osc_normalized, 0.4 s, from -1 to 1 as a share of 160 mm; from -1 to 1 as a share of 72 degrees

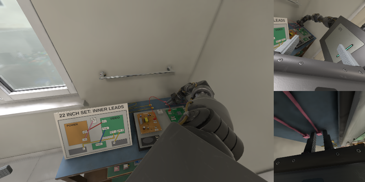R 341 -742 16, 47 46 -75, -71 71 0, 21. L 309 128 435, -26 -96 -7, -90 21 38, 110. Base. Head -46 38. Camera 110 -62 684, 55 -57 -61, -72 -70 0

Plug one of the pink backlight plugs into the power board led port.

[0.004, 0.002, 0.031, 0.000, 0.000, 0.000, 1.00, -0.002, 0.002, 0.031, 0.000, 0.000, 0.000, -1.00, 0.000, 0.000, 0.000, 0.000, 0.000]
